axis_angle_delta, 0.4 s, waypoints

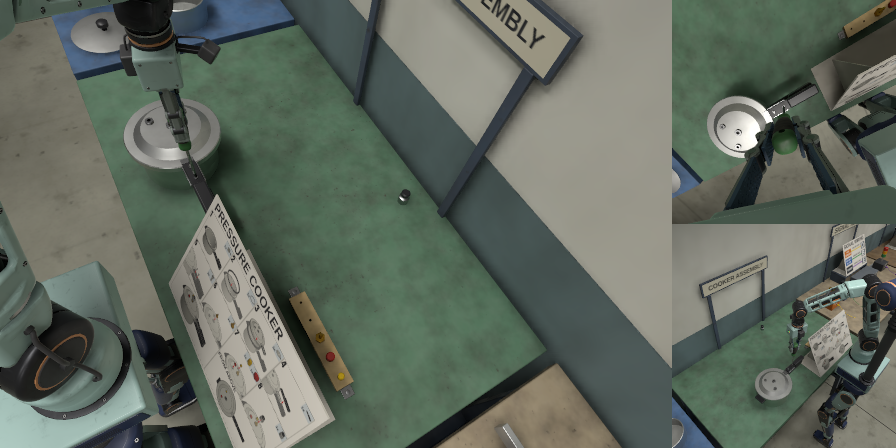R 317 313 1166, 0 0 -100, -26 -97 0, 30. Base. Camera 246 -271 1767, 32 39 -86, 86 -49 10

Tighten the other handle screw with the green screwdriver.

position: 0.0 0.0 0.0; rotation: -0.01 0.02 -1.00 44.3; gripper: 2.1
base: 0.0 0.0 0.0
